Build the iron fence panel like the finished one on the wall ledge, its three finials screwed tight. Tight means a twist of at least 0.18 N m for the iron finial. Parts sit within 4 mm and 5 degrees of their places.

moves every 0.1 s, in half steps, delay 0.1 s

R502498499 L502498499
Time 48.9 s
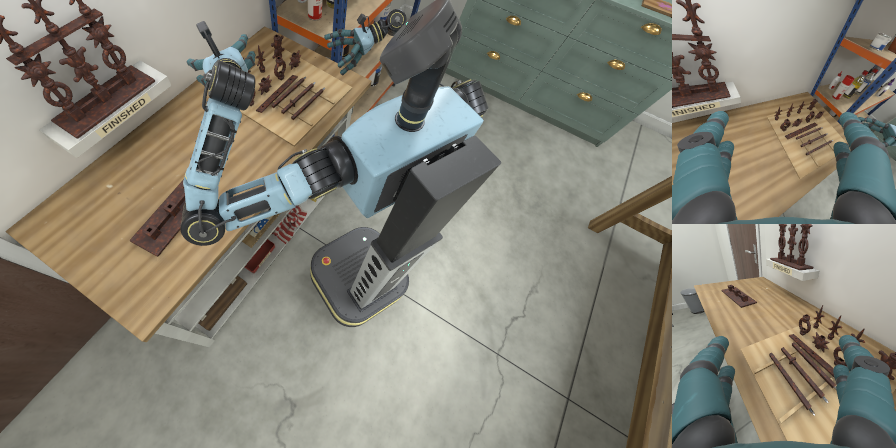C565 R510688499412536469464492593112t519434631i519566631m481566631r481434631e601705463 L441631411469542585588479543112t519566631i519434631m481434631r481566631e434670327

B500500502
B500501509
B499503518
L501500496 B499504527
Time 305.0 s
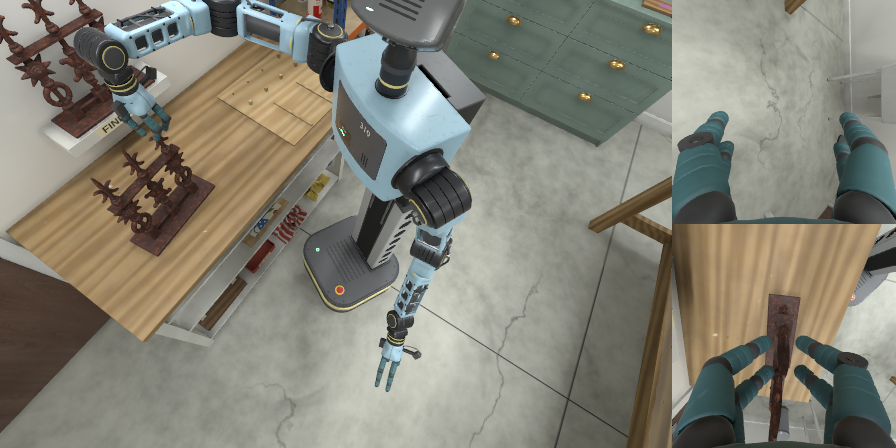C565 R390670391501600500594499466024t519480631i519520631m481519631r481481631e436628451 L565805250492570429454434440112t519566631i519434631m481434631r481566631e577701327

hold
R502506501
R502516501
R502522501
R502524501501500502500t500505500i500495500m500495500r500505500
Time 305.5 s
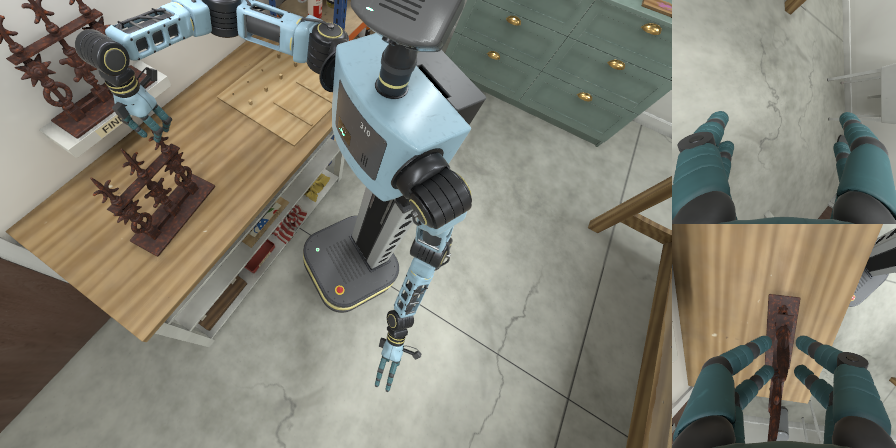C565 R390672391501600500594499466024t519480631i519520631m481519631r481481631e436629451 L565805250492570429454434440112t519566631i519434631m481434631r481566631e577701327

hold
Rt500505500i500495500m500495500r500505500
R504502501500500500500t500505500i500495500m500495500r500505500
Rt500505500i500495500m500495500r500505500
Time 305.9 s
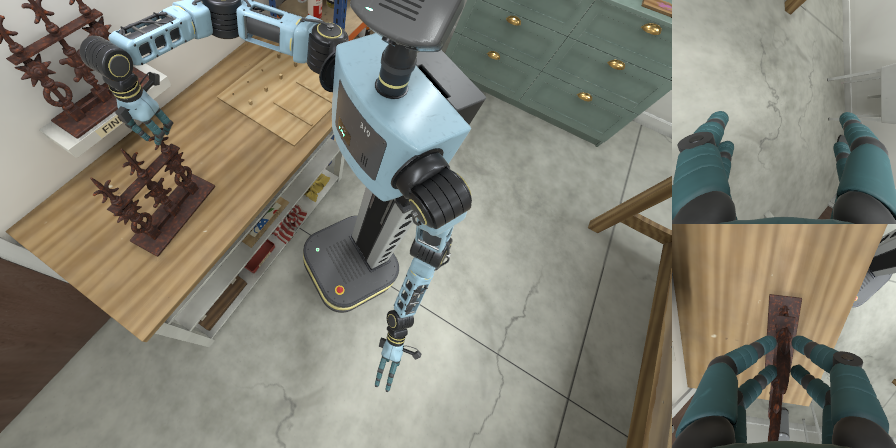C565 R390675391500600500594500466012t519486631i519515631m481514631r481486631e436630451 L565805250492570429454434440112t519566631i519434631m481434631r481566631e577701327

R502500501t500505500i500495500m500495500r500505500
Rt500506500i500495500m500495500r500500499
Rt500505500i500500499m500495500r500500499
R502500501500508500500t500505500i500501500m500495500
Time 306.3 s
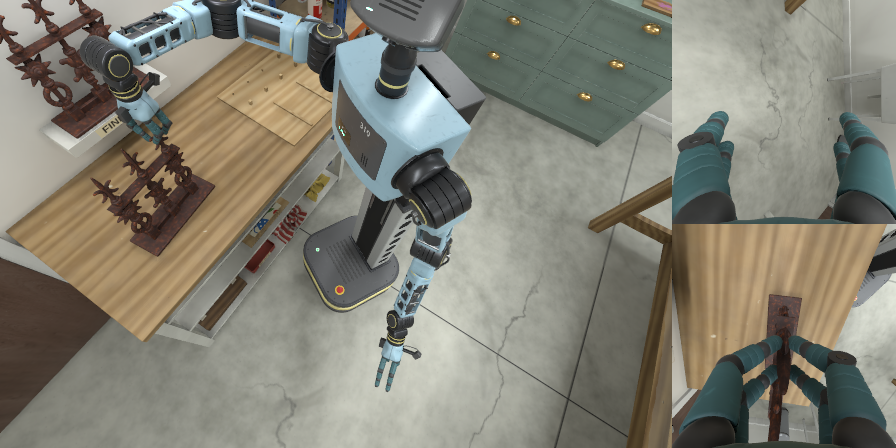C565 R390675391500600500594500466003t519492632i519511631m481509631r481487631e436630451 L565805250492570429454434440112t519566631i519434631m481434631r481566631e577701327

R502500501500542500500t500506497i500490496m500492496r500510497
R502500501500584500500t500515491i500474487m500478487r500525488e502492501
R502498501500616500500t500523484i500462474m500467475r500536476
R502498501500632500500t500525482i500462471m500464471r500537473
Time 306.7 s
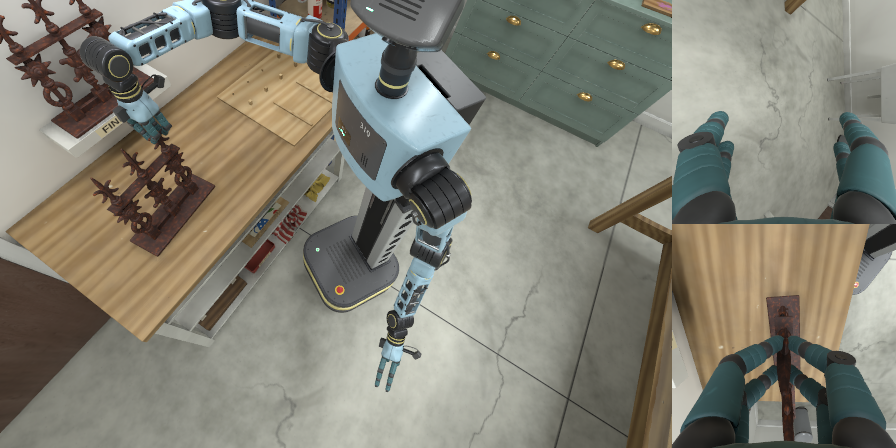C565 R390675391500600500577500436000t519494630i519509631m481507631r481491630e437629451 L565805250492570429454434440112t519566631i519434631m481434631r481566631e577701327

R502498501500638500500t500525484r500536474
R504496501500642500500t499524484
R504496501500642500500i500463472
R502496501500642500500e499496498
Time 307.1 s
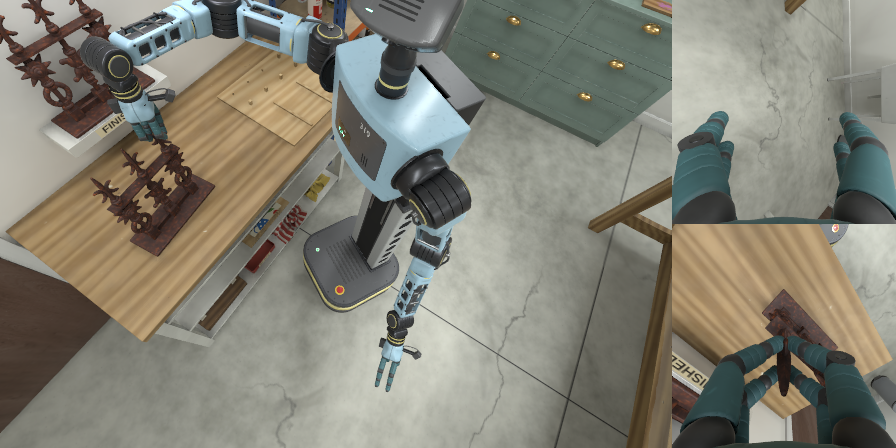C565 R390675391500600500513500401000t519494630i519509631m481506630r481491630e437629452 L565805250492570429454434440112t519566631i519434631m481434631r481566631e577701328

R502496501500642500500
R504496501500642500500
R504496501500642500500
R504496501500642500500e502494501
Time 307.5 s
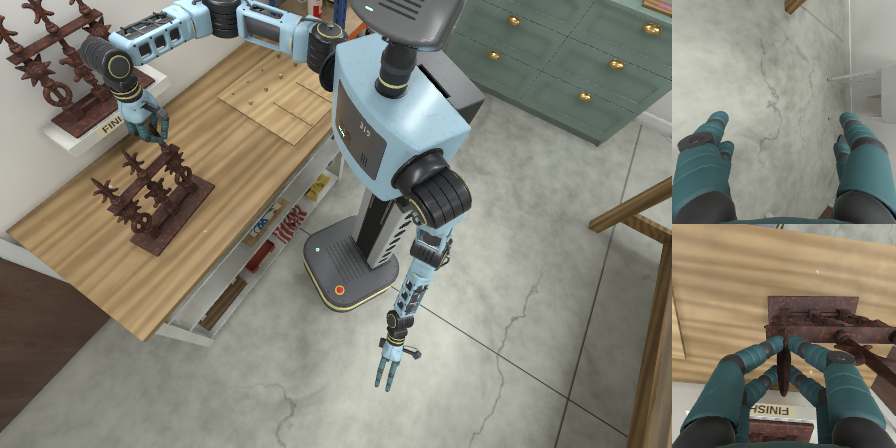C565 R390675391500600500440500420000t519494630i519509631m481506630r481491630e436629452 L565805250492570429454434440112t519566631i519434631m481434631r481566631e577700327

R504496501500642500500
R504496501499642502500
R504496501499642502500
R504496501500642500500
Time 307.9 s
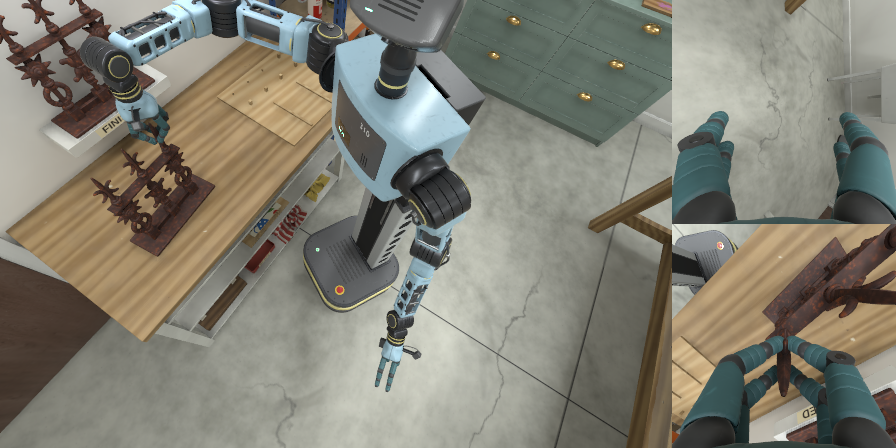C565 R390675391500600500401500484000t519494630i519509630m481507631r481491630e437629452 L565805250493570429454434440112t519566631i519434631m481434631r481566631e577701327

R504496501500642500500t500520489i500469480m500470479r500529482e497496495
R504496501500636500500r500528482
R504496501499602502500t500523486i500468477m500464473r500529480
Rt500527483i500466475m500460468r500530478
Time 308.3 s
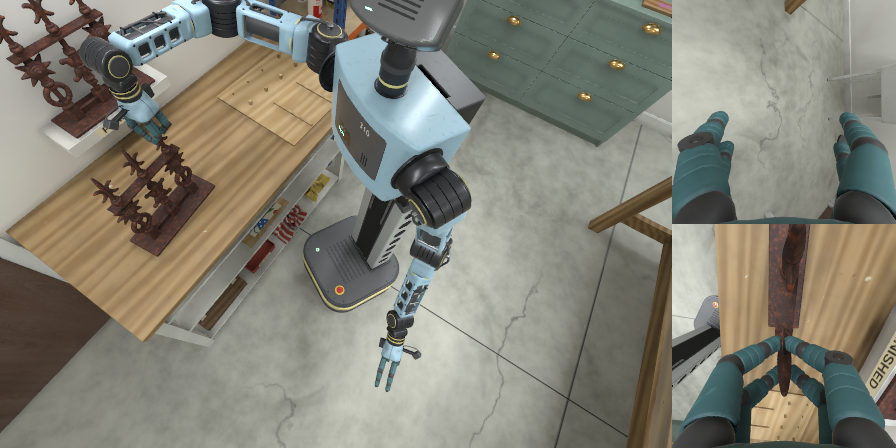C565 R390675391500600500414500552000t518491631i519506630m481511631r481495629e437628452 L565805250492570429454434440112t519566631i519434631m481434631r481566631e577700327

Ri500468476m500460469r500529479
R503496503500512500500r500528479
Ri500469477m500459469r500527480
hold
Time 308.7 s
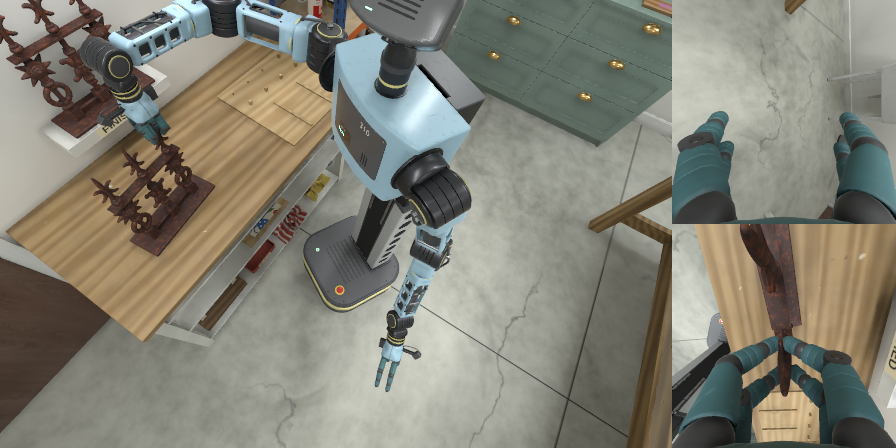C565 R390675391500600500420500560000t518490631i519505630m481511632r481496629e437629452 L565805250493570429454434440112t519566631i519434631m481434631r481566631e577700326

Rt501522488i500476484m500467479r500521486
Rt500508497i500491496m500487495r500508496
Rt500499500i500501500m500501500r500499500
Rt500497500i500503500m500503500r500497500
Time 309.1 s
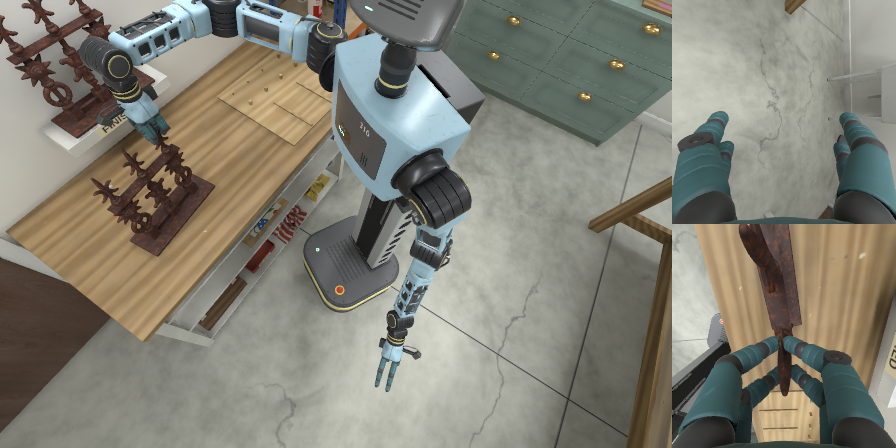C565 R390675391500600500421500561001t518489632i519507631m481513632r481495629e437628452 L565805250492570429454434440112t519566631i519434631m481434631r481566631e577700326

Rt500495500i500505500m500504500r500495500
Rt500488499i500515500m500511499r500485501
Rt501490499i500514500m500509499
Rt501494499i500510500m500505499
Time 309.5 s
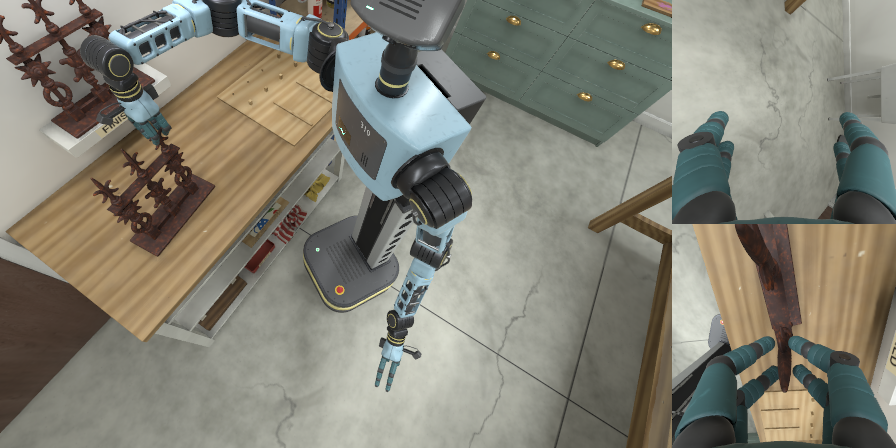C565 R390675392500600500421500562023t518479631i519518631m481522632r481483630e437628452 L565805250492570429454434440112t519566631i519434631m481434631r481566631e577700326

Rt500499500i500504500r500495501
Rm500499500
R502496501
R502478501r500499500
R502458501
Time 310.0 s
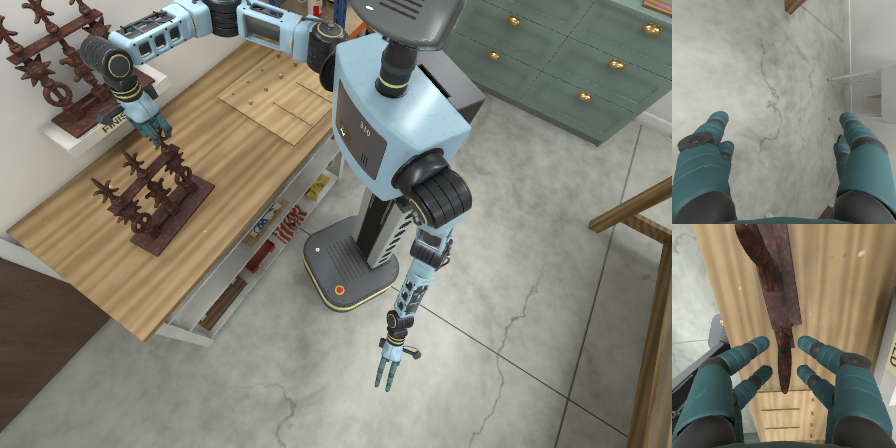C565 R390674391500600500421500562028t518477631i519522631m481522631r481479631e437628452 L565805250492570429454434440112t519566631i519434631m481434631r481566631e577700326

R502438499
R507424498499500502500
R521418492498502508500
R538418484493504517500e510470515
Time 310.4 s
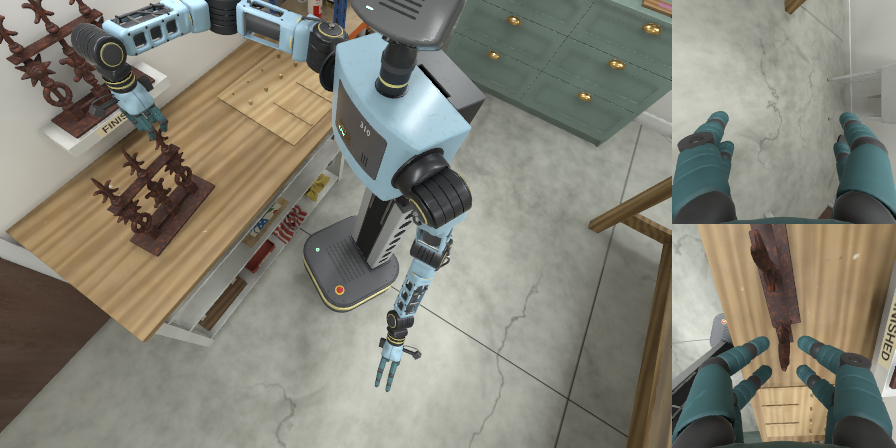C565 R390665391500600500421500562028t518477631i519522631m481522631r481478631e437625451 L565805250492570429454434440112t519566631i519434631m481434631r481566631e577700326

R565426469490504526500e515470527
R584440456489502532500
R584460454489498532500
R571478458490496526500
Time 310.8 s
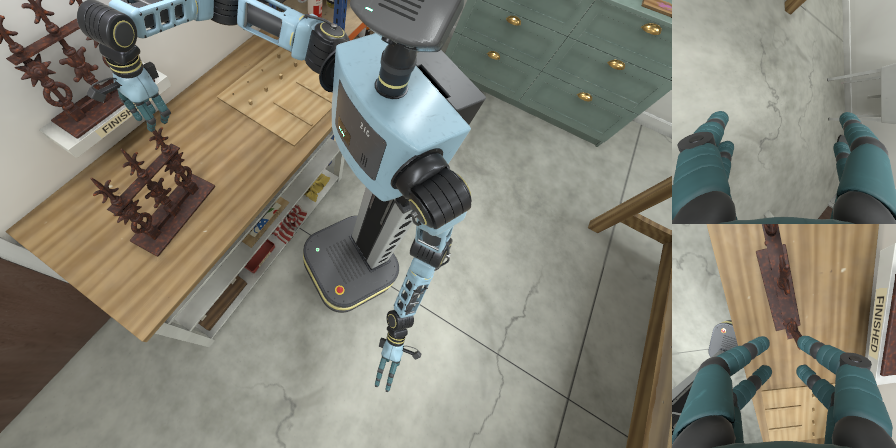C565 R399654386485599495423492563028t518477631i519522631m481522631r481478631e439621455 L565805250492570429454434440112t519566631i519434631m481434631r481566631e577701327

R546490472493498517500
R523496484495498509500
hold
hold
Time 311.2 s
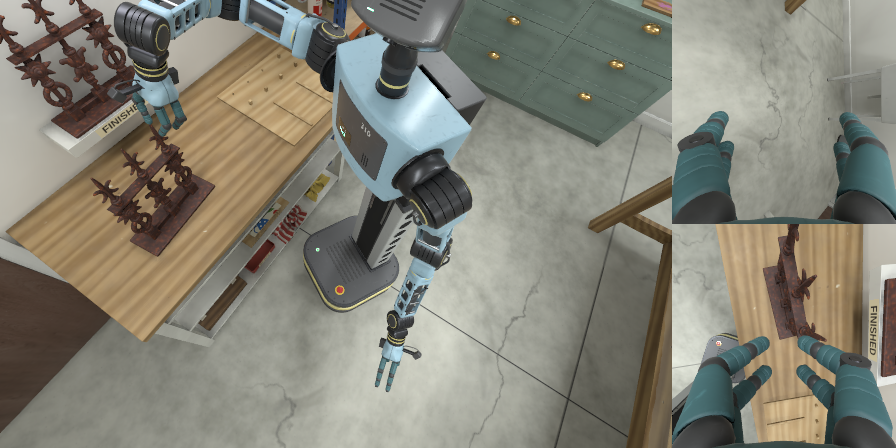C565 R406652381476597492423486562028t518477631i519522631m481522631r481478631e440621456 L565805250492570429454434440112t519566631i519434631m481434631r481566631e577701327

hold
hold
hold
hold
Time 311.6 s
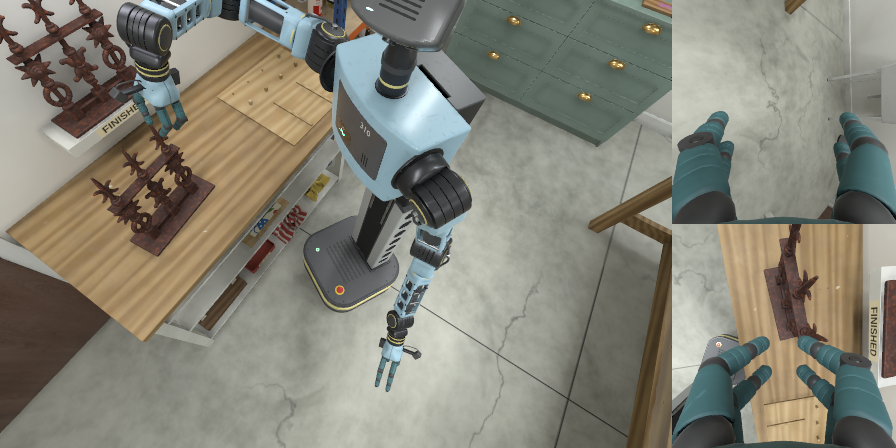C565 R406652381476597491423486562028t518477631i519522631m481522631r481478631e440621456 L565805250492570429454434440112t519566631i519434631m481434631r481566631e577701327

hold
hold
hold
hold
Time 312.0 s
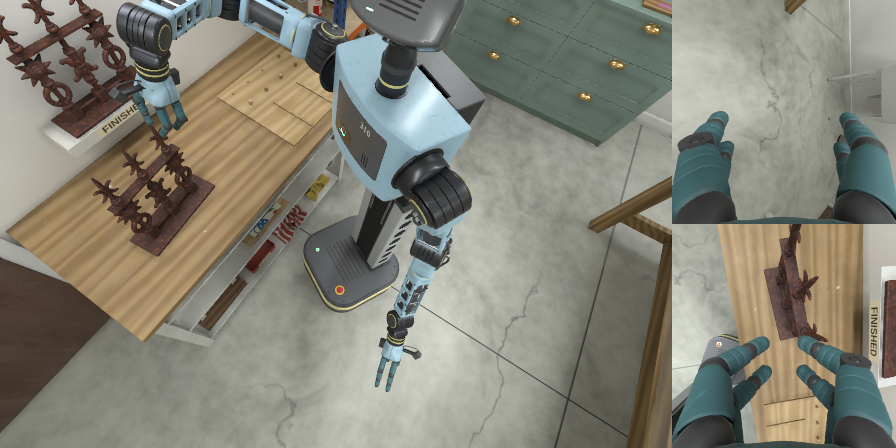C565 R406652381476597491423486562028t518477631i519522631m481522631r481478631e440621456 L565805250492570429454434440112t519566631i519434631m481434631r481566631e577701327

hold
hold
hold
hold
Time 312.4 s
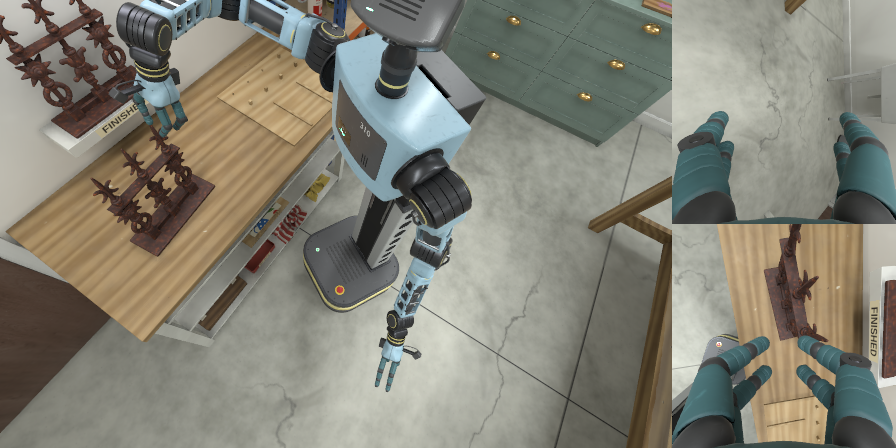C565 R406652381476597491423486562028t518477631i519522631m481522631r481478631e440621456 L565805250492570429454434440112t519566631i519434631m481434631r481566631e577701327

done
